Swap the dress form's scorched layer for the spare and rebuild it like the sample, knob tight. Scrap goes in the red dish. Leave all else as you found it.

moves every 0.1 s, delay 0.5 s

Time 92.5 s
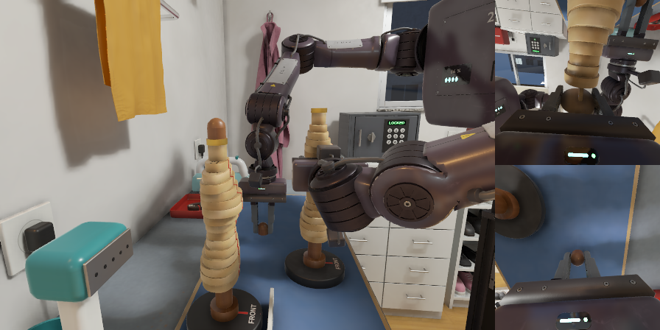C512 R508575406500600500401500513025e545463464 L534529383510500599401500510054e603487284

R522450490e502479481 L502502500
R522451488e504474477
R522451486500500499500e508468472
R523452483e510468469
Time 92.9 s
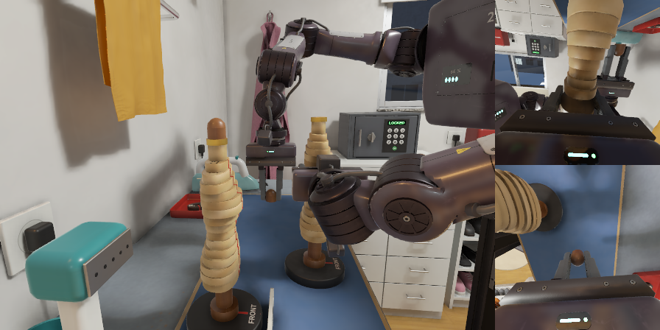C512 R513552404499600500401499513025e548451469 L535533383510500599401500510054e603489285

R522454480e510470465
R521461475e506478461 L502500500
R519469472e504484458
R515481476e503489459
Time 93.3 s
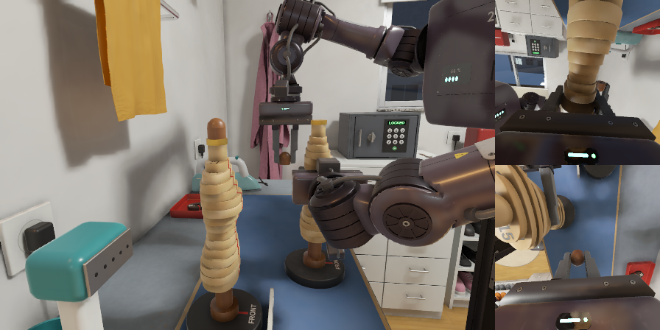C512 R521530400500600500401500512025e553438469 L534533383510500599401500510054e602489286

R511491482e499496465
R507497491
hold
hold
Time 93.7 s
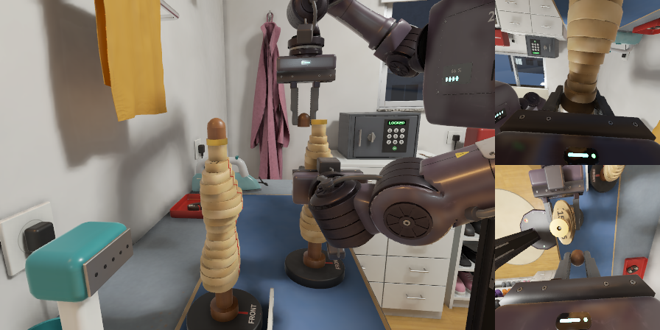C512 R530509391500600500401500512025e561423463 L535533383510500599401500510054e602489286

hold
hold
hold
hold
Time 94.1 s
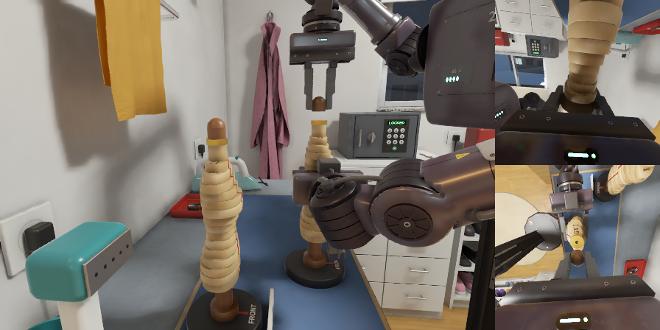C512 R534503383500600500401500512025e565417456 L535534383510500599401500510054e602489286

R504502502
hold
hold
hold
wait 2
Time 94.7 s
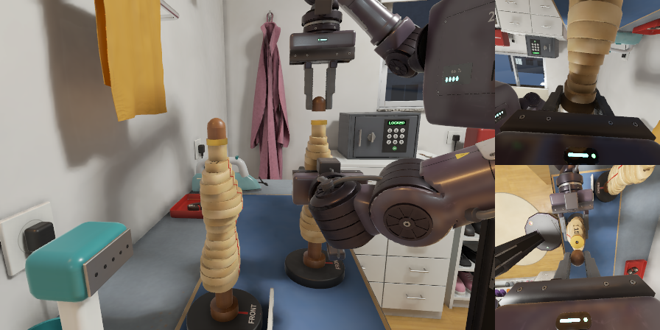C512 R534503383500600500401500512025e565417457 L535534383510500600400500510054e602489285

hold
L502502501
L502504501
L502507501
L502508501
L502507501
L502505500
L502503500
